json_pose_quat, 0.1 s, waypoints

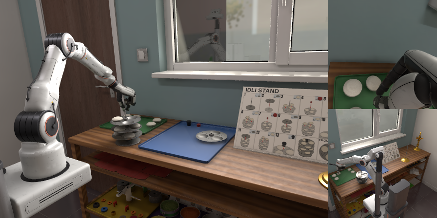R 770 219 917, 12 18 -98, 84 -54 0, 0, tips 21 53 177, 23 76 179, 9 62 105, -14 57 94, -31 56 84. Base. Camera -398 -873 1312, 80 55 -25, 55 -83 -6
{"arm": {"position": [0.770, 0.219, 0.917], "rotation": [0.052, -0.871, -0.478, -0.097], "gripper": 0.000, "thumb": [0.021, 0.053, 0.177], "index": [0.023, 0.076, 0.179], "middle": [0.009, 0.062, 0.105], "ring": [-0.014, 0.057, 0.094], "little": [-0.031, 0.056, 0.084]}, "base": [0.000, 0.000, 0.000]}

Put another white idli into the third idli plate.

{"arm": {"position": [0.788, 0.242, 0.906], "rotation": [0.048, -0.893, -0.438, -0.098], "gripper": 0.027, "thumb": [0.021, 0.031, 0.177], "index": [0.022, 0.102, 0.178], "little": [-0.030, 0.056, 0.084]}, "base": [0.000, 0.000, -0.001]}
